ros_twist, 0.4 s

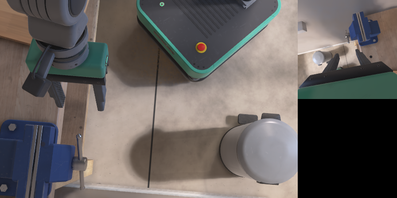R 653 170 1064, 26 25 -93, 70 -71 0, 62. Camera 617 317 1672, -10 -11 -99, -76 65 0

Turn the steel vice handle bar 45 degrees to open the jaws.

twist: {linear: {x: -0.010, y: -0.005, z: 0.008}, angular: {x: 0.01, y: -0.02, z: 0.00}}
gripper: {position: 0.082}
